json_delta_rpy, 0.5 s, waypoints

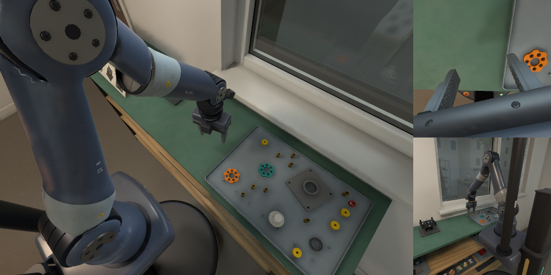R 456 31 120, 0 0 -100, 32 -95 0, 70. Base. Camera 219 -229 691, 32 40 -86, 70 -71 -7

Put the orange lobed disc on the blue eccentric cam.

{"arm": {"position": {"x": -35.9, "y": -114.6, "z": -40.7}, "rotation": {"roll": -0.2, "pitch": 0.0, "yaw": -9.5}}, "base": {"forward": 0.1, "left": -0.1, "turn_left": 0.0}}
